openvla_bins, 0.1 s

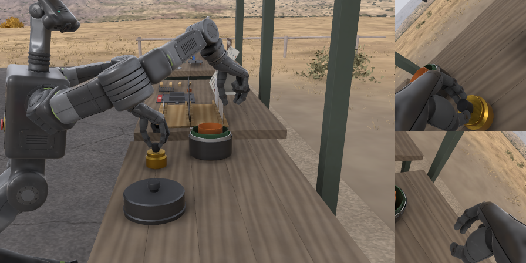R 102 -94 1146, 1 95 31, 90 -14 41, 24, tips 15 27 124, 23 66 125, 7 66 125, -10 40 66, -21 39 60. L -141 39 1292, 9 95 29, -99 6 10, 20, tips 15 -29 124, 23 -64 125, 6 -63 126, -10 -40 64, -21 -39 58. Camera 511, -1 -95 -30

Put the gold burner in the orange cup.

128 128 128 128 128 128 63 128 128 128 128 128 128 128 128 128 128 128 128 128 128 128 131 117 126 128 128 128 13 128 128 128 128 129 127 128 128 128 128 128 127 128 128 128
